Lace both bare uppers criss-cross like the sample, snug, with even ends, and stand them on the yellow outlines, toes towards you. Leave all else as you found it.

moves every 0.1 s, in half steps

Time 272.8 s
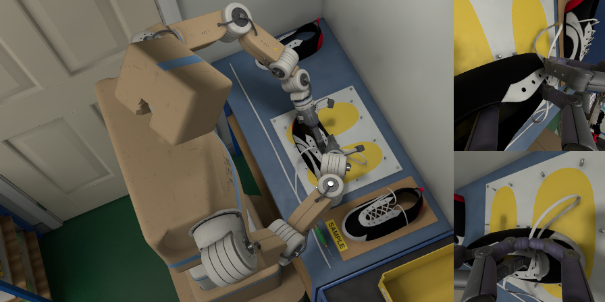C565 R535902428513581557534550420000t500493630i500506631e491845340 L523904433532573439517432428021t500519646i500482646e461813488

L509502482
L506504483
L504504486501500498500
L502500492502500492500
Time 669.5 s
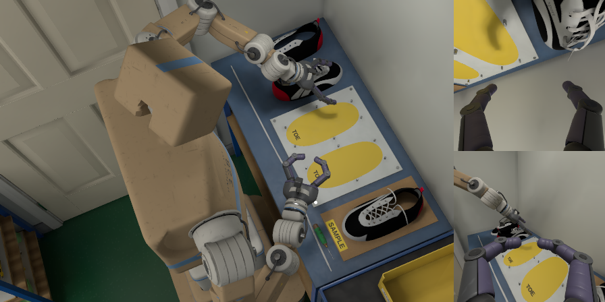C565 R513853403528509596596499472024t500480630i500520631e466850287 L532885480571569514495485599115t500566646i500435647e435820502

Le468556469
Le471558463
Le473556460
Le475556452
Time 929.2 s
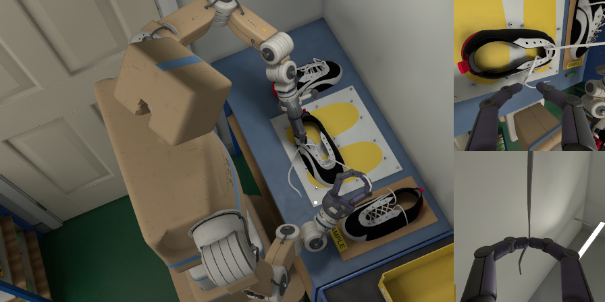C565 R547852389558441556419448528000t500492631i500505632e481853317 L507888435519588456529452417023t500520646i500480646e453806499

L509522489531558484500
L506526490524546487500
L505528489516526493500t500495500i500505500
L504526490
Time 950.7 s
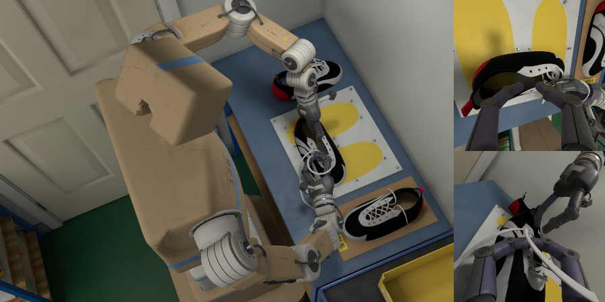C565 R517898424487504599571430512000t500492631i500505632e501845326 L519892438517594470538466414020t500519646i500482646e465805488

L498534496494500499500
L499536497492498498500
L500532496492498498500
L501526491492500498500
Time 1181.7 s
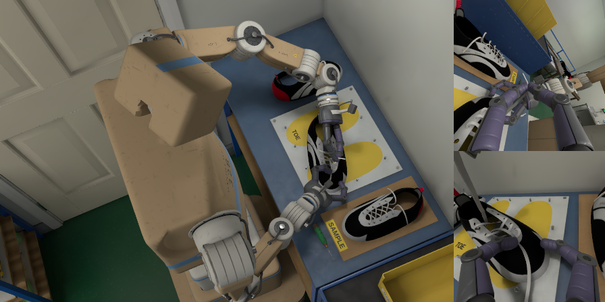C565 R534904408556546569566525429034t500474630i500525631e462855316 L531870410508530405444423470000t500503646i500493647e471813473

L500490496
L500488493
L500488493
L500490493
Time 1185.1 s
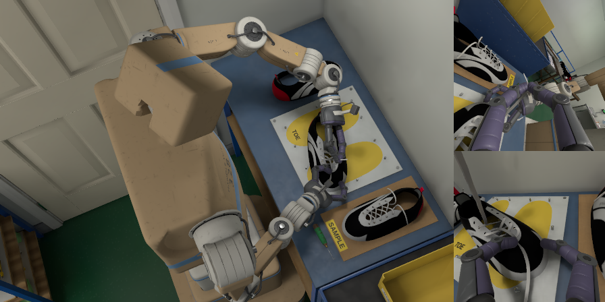C565 R534905408556547569566524429034t500474631i500525631e462855316 L532866407509530405444423470000t500503646i500493647e472811474

L474492505502498504500
L448488513505498508500
Rt500501499 L429484520508498510500
R498500499 L423486523508498510500
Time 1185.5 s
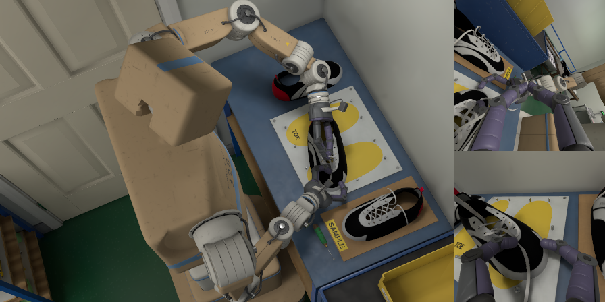C565 R534905408556547568566524429034t500474630i500525631e462855316 L522865410509535407448421466000t500503646i500493647e467806485

L423492526507498511500
L428498526507498511500
L434506528507498511500
L436510531507498511500
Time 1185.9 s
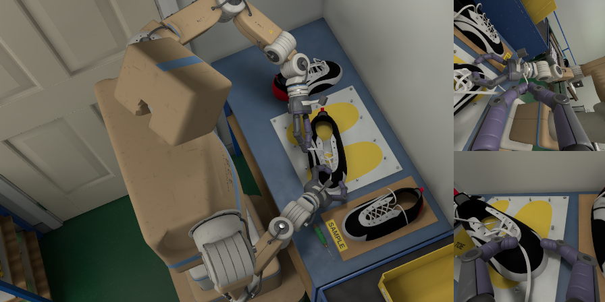C565 R534905408556547569566524429034t500474630i500525631e462855316 L508866416508540409456420461000t500503646i500493647e458801497

L438518537509496512500
L441522539509496512500
L457518528506498509500
L476508513504500505500
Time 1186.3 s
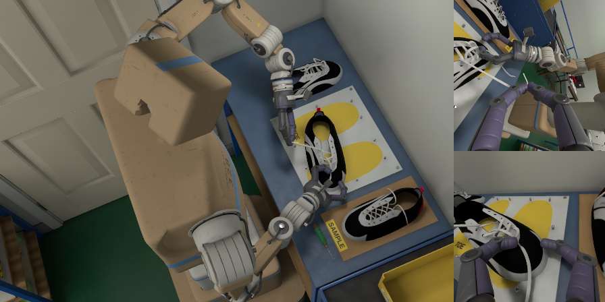C565 R533905408556547569566524429034t500474630i500525631e462855316 L498870424508545411462419455000t500503646i500493647e451798503

L489502503
hold
hold
hold
L497498498e507498497
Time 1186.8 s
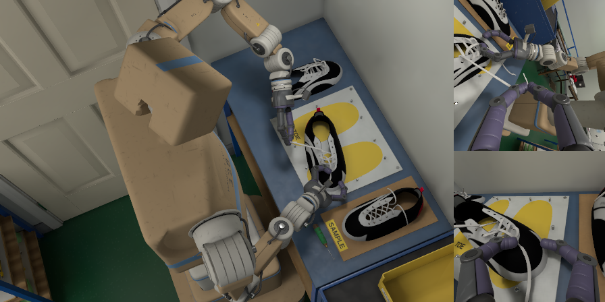C565 R533905408556547569566525429034t500474630i500525631e462855316 L497870424507546412462419455000t500503646i500493647e451798504

Rt500502500 L492498498e503496499
L489498495e499498502
L487496494e496500502
L487496494i500534479e496500502
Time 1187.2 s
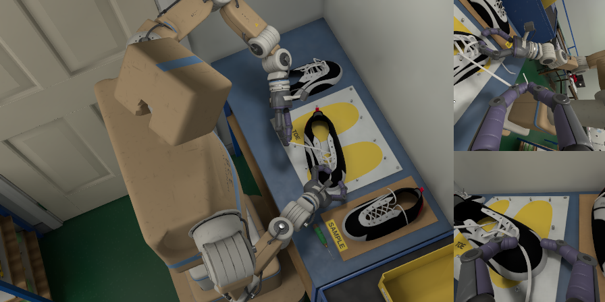C565 R533905408556547569566525429034t500474630i500525631e462855316 L496870424507546412462419455000t500503646i500493647e451798504

L485498493499500502500e496500502
L484498495
R501500498 L484498495
L486496496
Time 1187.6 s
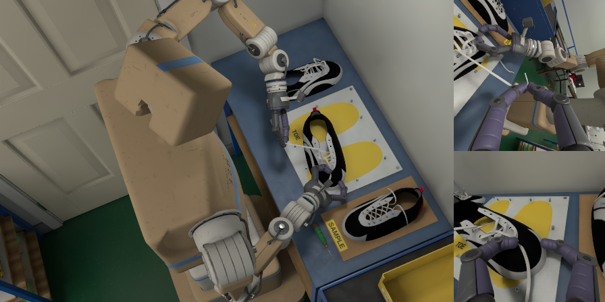C565 R533904408556547569566525429034t500475630i500525631e462855316 L493871423507546411463419455000t500503646i500492648e450798505

R501500498t500501501 L487498494
hold
R501498498
R501496498
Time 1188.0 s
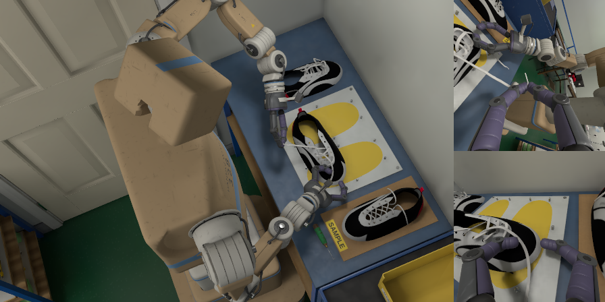C565 R534904408556547568566524429033t500475631i500525631e462855316 L492871423507546411463419455000t500503646i500493648e449798505

R499498497
Rt500499500
hold
hold
R498500499
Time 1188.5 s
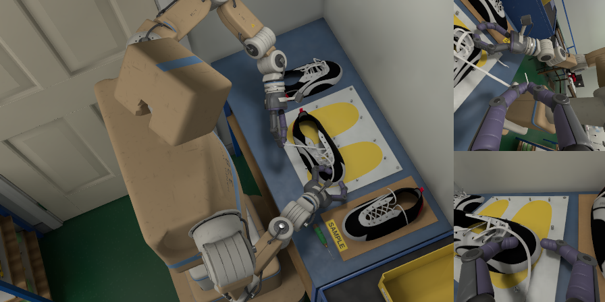C565 R534905408556547568566524429034t500475631i500525631e462855316 L492871423507546411463419455000t500503646i500493648e449798505

hold
hold
R499498497
hold
R499500497
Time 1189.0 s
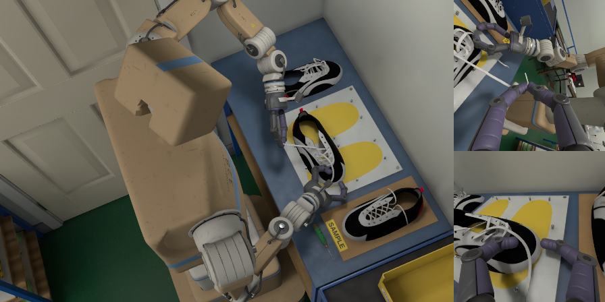C565 R534905408556547568566524429034t500475631i500525631e462855316 L492871423507546411463419455000t500503646i500493648e449798505

hold
R499500497
hold
L504502493
R498500499 L511508490502498501500
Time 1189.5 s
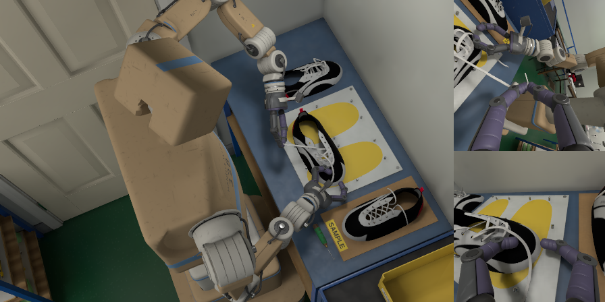C565 R534906408556547568566524429034t500475631i500525631e462855316 L493871422507546411463419455000t500503646i500493648e449798505

L522500490503492499500
L535488496507484500500
R499498497 L552470504514470497500
R499500497 L565456509519456495500
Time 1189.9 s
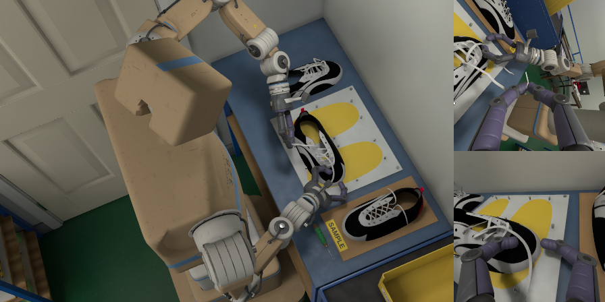C565 R534906408556547568566524429034t500475631i500525631e462855317 L500870422517550415468421447000t500503646i500493648e450797505

L569456521518456494500
L571466534510468495500
L574480548500486493500
R500500500 L570492554494500491500
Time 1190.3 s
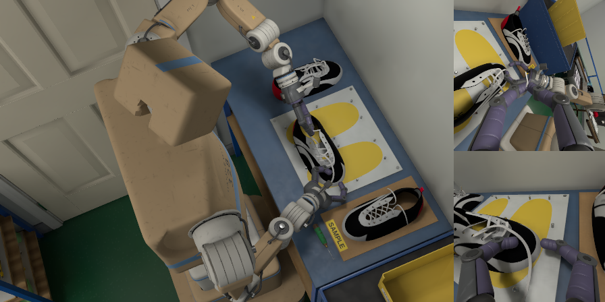C565 R533906408556547568566524429034t500475631i500525631e462855317 L516863429538555425478426436000t500503646i500493648e449793506

L551496543494504491500
R499500497 L528498527496504495500
R498500496 L511498509
hold
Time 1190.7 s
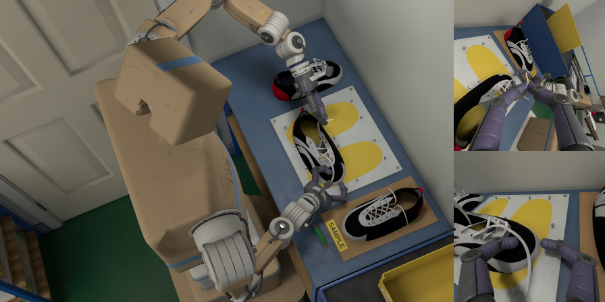C565 R534907408556547568566524429034t500475630i500525631e462855317 L524863436537550422474425439000t500503646i500493648e451795505

Rt500500499
hold
hold
hold
R501484498
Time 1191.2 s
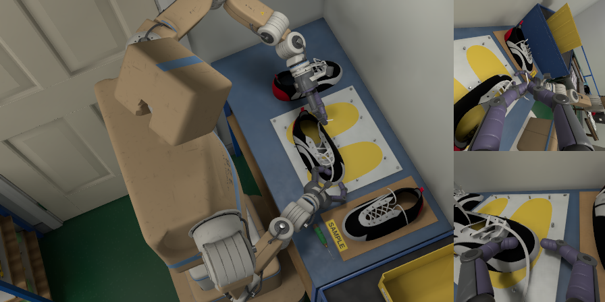C565 R534907408556547568566524429034t500475629i500525631e462855317 L524863436537550422474425439000t500503646i500493648e451795505

R500470500t500500501
R488460493495500504500
R471458482488500512500t500505501i500495500
R453462469467502531500t500502499i500497499
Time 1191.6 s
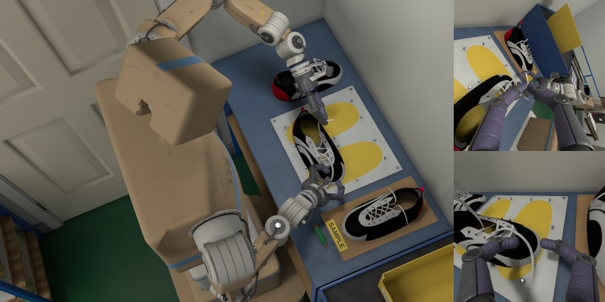C565 R530900406553555565565524427029t500477630i500523631e459855315 L524863436537550422474425439000t500503646i500493648e451795505

R440468461446504547500t500504500i500496500e492498528 L498496496
R432480461439506554500t500500499i500498499e542500542 L500496493
R428496465441506555500t500503500i500496500e604500540 L502496482
R425516461438506556500t500503500i500496500e633492544 L508494453501502498500
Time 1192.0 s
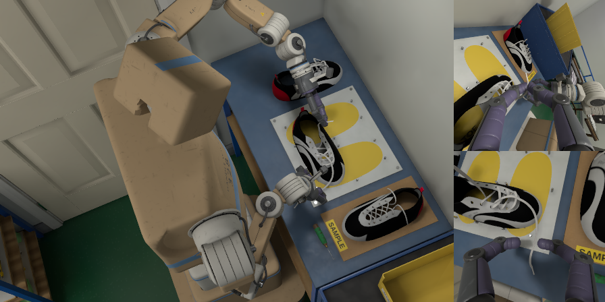C565 R515898398527590534555515418024t500479630i500519630e466855320 L524863434537550422474425439000t500503646i500493648e451795504

R432528458437508553500t500504501 L512492427501504498500
R446528462445508544500t500499500i500500501 L514496415
R462522474461506530500t500501499i500497499 L516504423500502500500
R478512486478502517500t500502500i500499500 L521514431
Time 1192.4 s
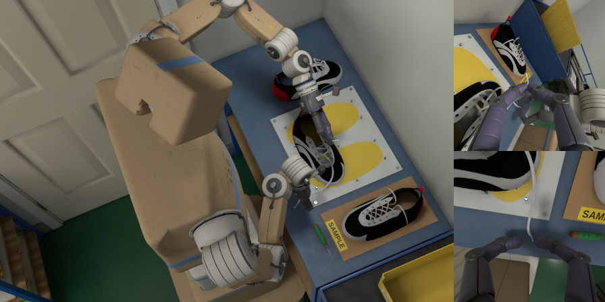C565 R504904391502600501548500413019t500481629i500517630e480852329 L527863418536550421472425440000t500503646i500493648e459797498

R493502493t500502500i500497499 L522522441
Rt500499500i500500501 L520522451
Rt500501500 L517516461
Rt500501500 L514508469
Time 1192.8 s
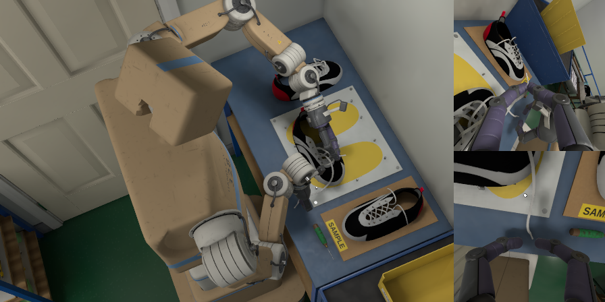C565 R504904391500600500549500413017t500482630i500516631e480852331 L532868408536550421472425440000t500503646i500493648e465802490

L509502473
R498498499 L506496478
L506492483
L505492489
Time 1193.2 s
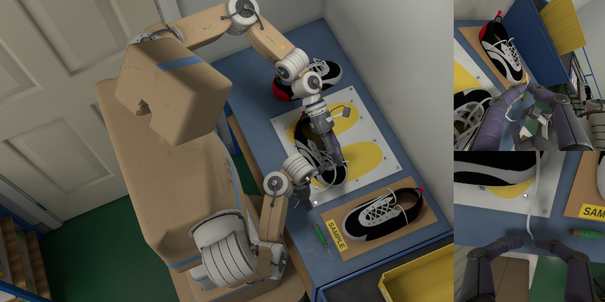C565 R504904391500600500549500413017t500483630i500516631e480852331 L533868404536550421472425440000t500503646i500493648e467803487

L502492492
L496490502
L489490514
L479486534
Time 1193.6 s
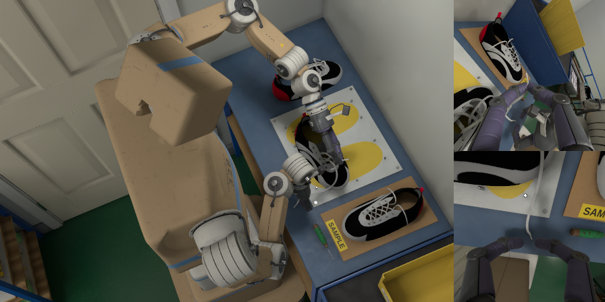C565 R504904391500600500549500413017t500483630i500516631e480852331 L532866406536550421472425440000t500503646i500493648e467802488

L472482553
L473482568e467476543
L476486574e467478538
L481490580e467482534
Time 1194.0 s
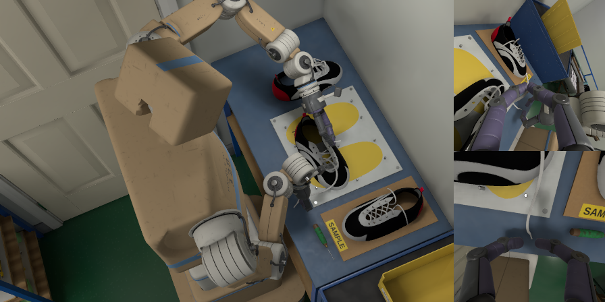C565 R504904391500600500549500413017t500483630i500516631e480852331 L528863421536550421472425440000t500503646i500493648e460797497

L484492579e468486530
L490496559e480492518
L494496529
hold
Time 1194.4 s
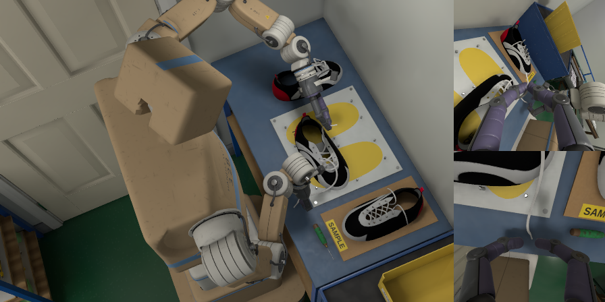C565 R504904391500600500549500413017t500483630i500516631e480851331 L526863432536550421472425440000t500503646i500493648e455795502

hold
L499498497
hold
R502498501501504498500
R518506509507516485500
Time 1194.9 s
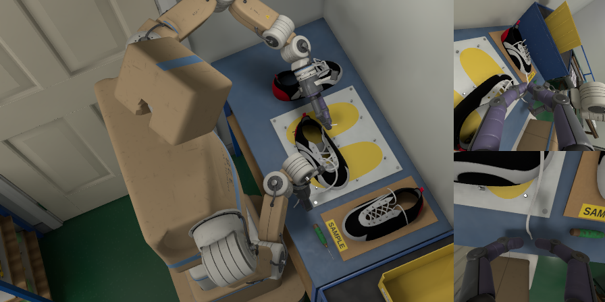C565 R504904391501600500548500412017t500483630i500516631e480851331 L526863432536550421472425440000t500503646i500493648e455795502

R533514518512528472500
R542522523514534469500
R541524525512530472500
R526524516508518484500
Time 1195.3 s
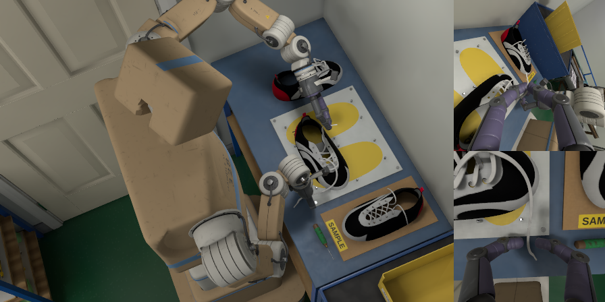C565 R513909396520598505529499404017t500483630i500516631e481851332 L526863432536550421472425440000t500503646i500493648e455795502

R510522504
R499516497
R498510496
hold
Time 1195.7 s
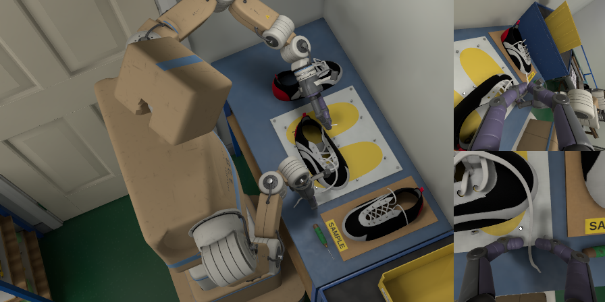C565 R514913396523597506526500403017t500483630i500516631e478851333 L526863432536550421472425440000t500503646i500493648e455795502

hold
hold
R498498496
hold
R499500497
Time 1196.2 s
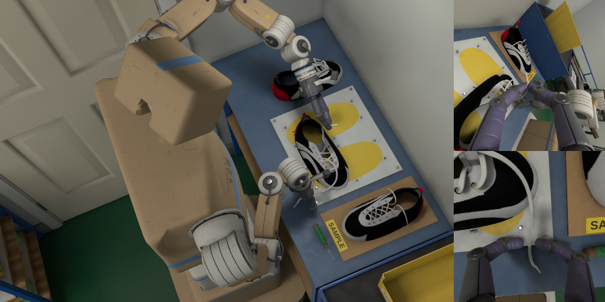C565 R514913396523597506526500403017t500483630i500516631e477851333 L526863432536550421472425440000t500503646i500493648e455795502

hold
R498500499
R498502499
R499502497
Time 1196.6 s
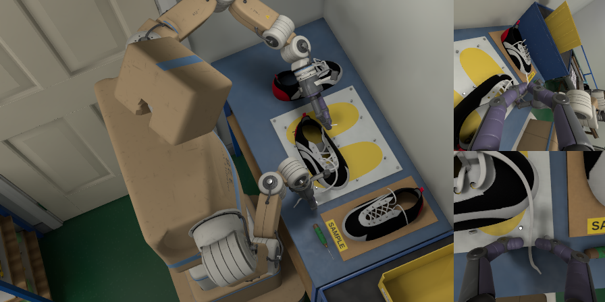C565 R514914396523597506526500403017t500483630i500516631e477851333 L526863432536550421472425440000t500503646i500493648e455795502

R498502496t500505500i500495500
hold
hold
R499500497t500503501i500496501
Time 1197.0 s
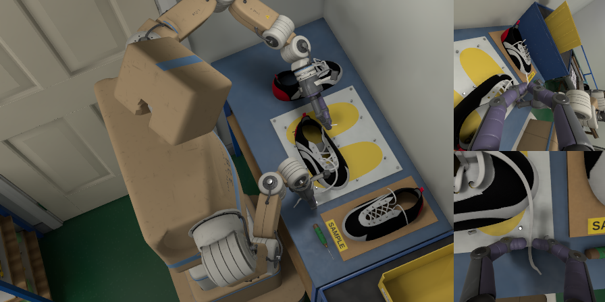C565 R514914396523597506526500403007t500488629i500512630e477851333 L526863432536550421472425440000t500503646i500493648e455795502

Ri500496501
Rt500503501i500496501
Rt500503501i500496501
Rt500503500i500496500
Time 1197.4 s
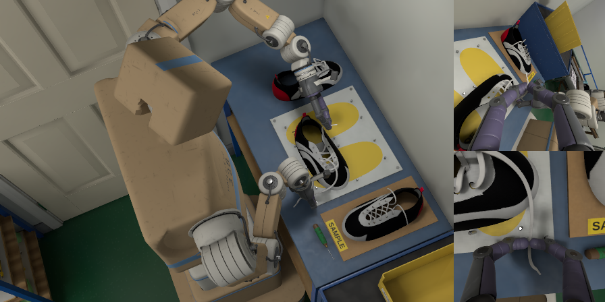C565 R514914396523597506526500403000t500491630i500508630e477851333 L526863432536550421472425440000t500503646i500493648e455795502

Rt500503500i500495500
Rt500504500
Ri500495500
Rt500500499i500498499
Rt500502498i500494497
R498500496t500505497i500491495 L499496497
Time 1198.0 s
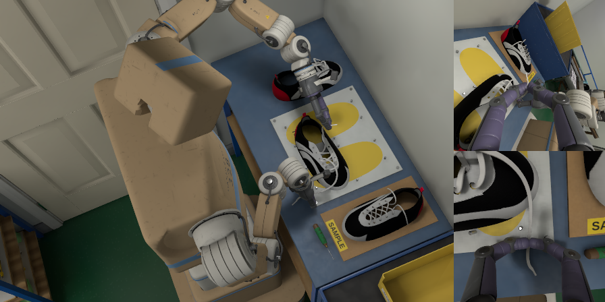C565 R514914396523597506526500403000t500493630i500506631e477851333 L526863432536550421472425440000t500503646i500493648e455795502

Ri500491495
hold
R499500497t500505497
R499502497
hold
R498500496
hold
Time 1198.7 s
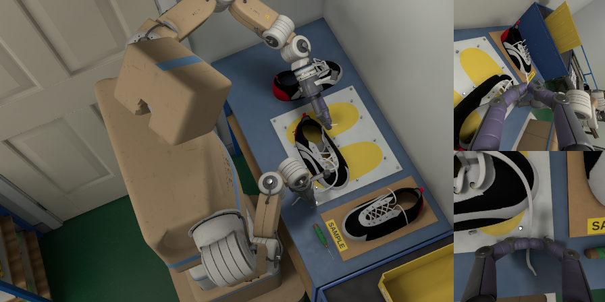C565 R514914396523597506526500403000t500493630i500506631e477851333 L527863432536550421472425440000t500503646i500493648e455795502

hold
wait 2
R498484496
R498472496
R501464498i500492495
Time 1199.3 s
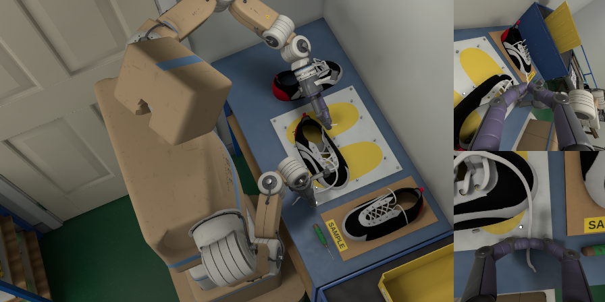C565 R514911396523597506526500403000t500493630i500506631e479851332 L527863432536550421472425440000t500503646i500493648e455795502

R499468497t500504498i500493496
R498478499t500502498i500495497
hold
hold
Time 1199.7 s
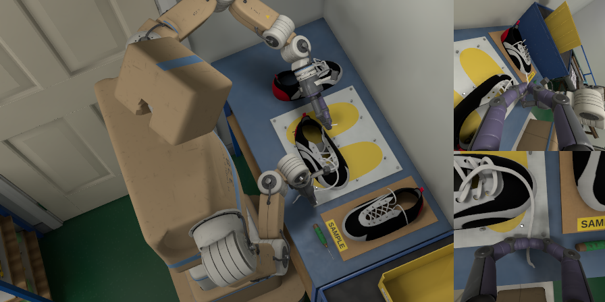C565 R514907396523597506526500403000t500492630i500505631e482851332 L527863432536550421472425440000t500503646i500493648e455795502

hold
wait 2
R500496496
hold
hold
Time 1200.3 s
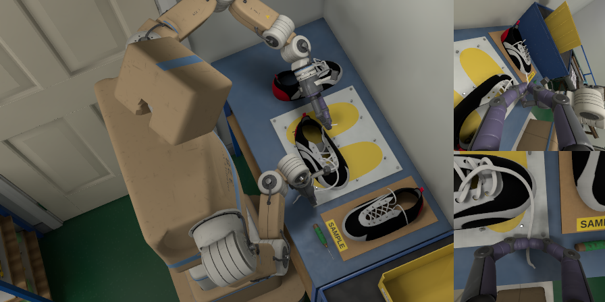C565 R514907396523597506526500403000t500492630i500505631e482851332 L527863432536550421472425440000t500503646i500493648e455795502

hold
R516464517528496484500
R531432533558490470500
R538424533570488458500e409526419
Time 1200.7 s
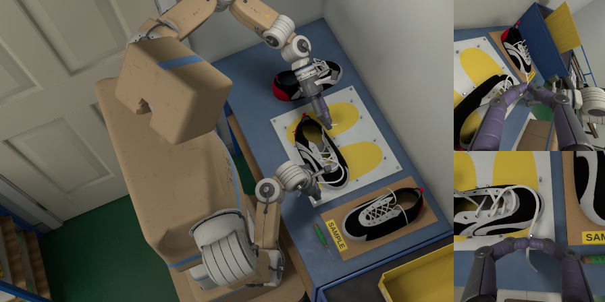C565 R519899402534589531532520407000t500492630i500505631e478853326 L527863432536550421472425440000t500503646i500493648e455795502

R541434525567486452500t500504498i500494497e404516416
R539444524564480453500i500494496e442504411
R536450525564472457500i500493496e493496411 L498498499
R540450527568462466500t500505497i500492495e548492422 L494502494498500499500
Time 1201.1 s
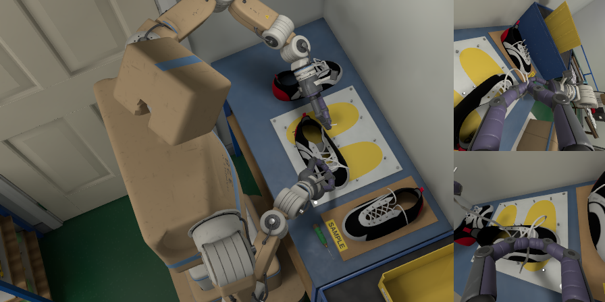C565 R528887408550553569555543428000t500492630i500505631e466854309 L526863432536550421472425440000t500503646i500493648e455795502

R545448530567456475500t500506497i500491495e582486447 L484506488495500497500
R544452524557458483500e591484474 L452524468485502491500
R536458517545466492500 L419542448476502485500
R520474510525478497500i500491494 L405558437476498490500
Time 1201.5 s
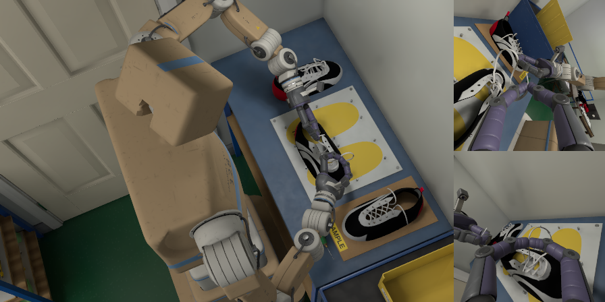C565 R536878413533519593574556462000t500493630i500505631e482852302 L515869424538538416467421449000t500503646i500493648e449803503

R505486503t500505497i500492495 L413562440478494501500
R498496499503498499500t500503498i500494497 L430570446487488518500
Ri500495497 L448574452494484534500
L463576454497480543500
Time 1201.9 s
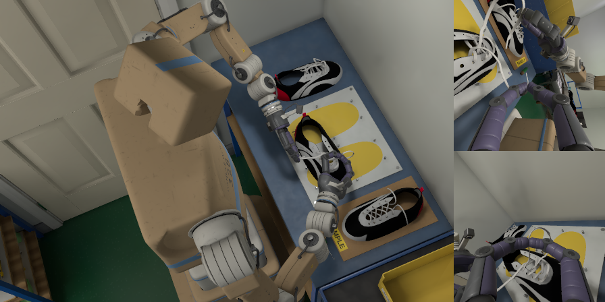C565 R536877414531517594575556465000t500493631i500505631e484851302 L502884414540538416485413454000t500503646i500493648e443816500

L472576457500478547500
L483568459502478546500
L489562460503480542500
L498556461503486530500
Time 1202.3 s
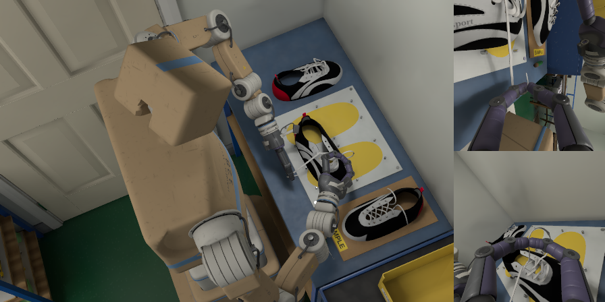C565 R536877414531517594575556465000t500493631i500505631e484851302 L498899406538550423519414453000t500503646i500493648e445824493

L505550465502492515500t500479488i500534479
L506532475t500488492i500524486
L502514489502498501500t500504498i500505495
L500504496t500515500i500490499
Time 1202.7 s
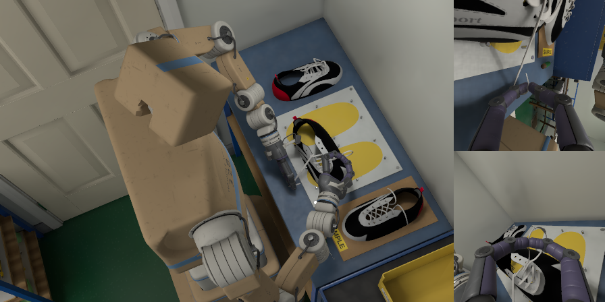C565 R536877414531517594575556465000t500493631i500505631e484851302 L500905402538553424523415453000t500505645i500494647e447829487

L498498499t500516501i500486500
L494490499
L489480498t500505501i500493501
L485462502i500498500
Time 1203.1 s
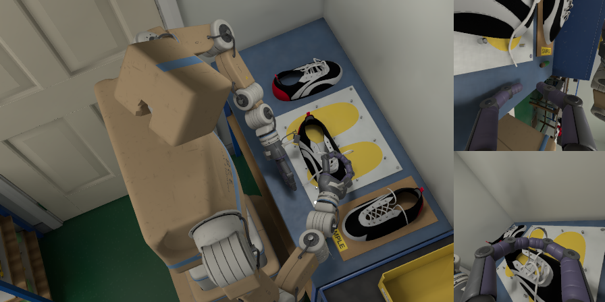C565 R536877414531517594575556465000t500493631i500505631e484851302 L499903401538553424524415453023t500520646i500481647e447828488

L483444508
L496428530501500503500e500446547
L512422549
L527416568503502507500
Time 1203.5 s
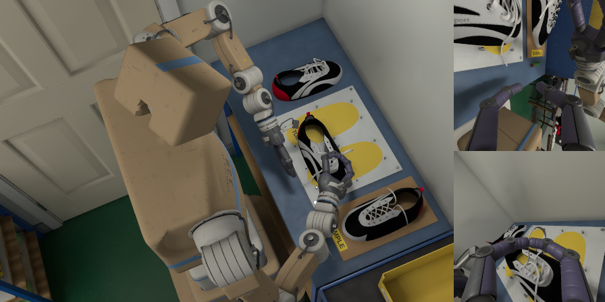C565 R536877414531517594575556465000t500493631i500505631e484851302 L499889409537554425525416452023t500520646i500481646e446819497

L532418571504502509500
L525438555
L514464530500502504500
L505482510
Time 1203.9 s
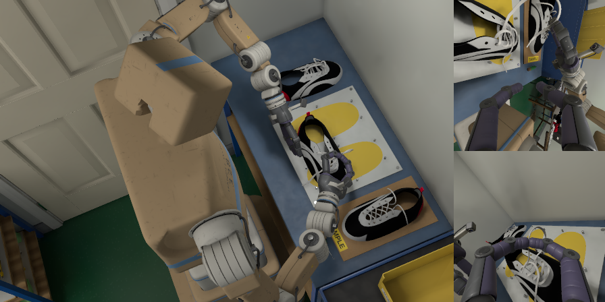C565 R536877414531517594575556465000t500493631i500505631e484851302 L504878419534557425528418451023t500520646i500481646e446807504

hold
hold
R505494531494494475500 L504506516503480525500t500498500i500501500
R511492563488490455500 L510512534505460553500
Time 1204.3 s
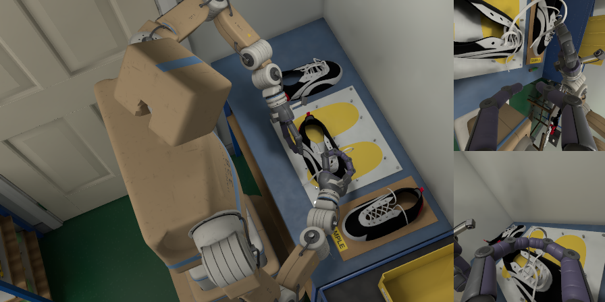C565 R537877418530516594581547466000t500493631i500505631e485851304 L504879421534562429542422453022t500519646i500481646e446806504

R515494575488490455500 L515512544507450565500
R511504566489494468500i500494496 L518512544510448565500
R507512549494496480500t500504497i500493496 L514514542510446565500
R504514533497498489500t500505497i500492495 L510514537508448559500
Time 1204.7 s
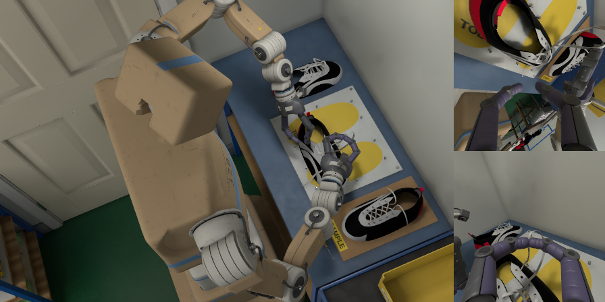C565 R540879430529516594591527467000t500493631i500505631e491850316 L508883431525579444585454473020t500518646i500482646e452801502

R502508515t500504497i500493496 L506510525507464539500
R500502504t500503498i500495497 L502502508504484516500
R498498499
L499498497
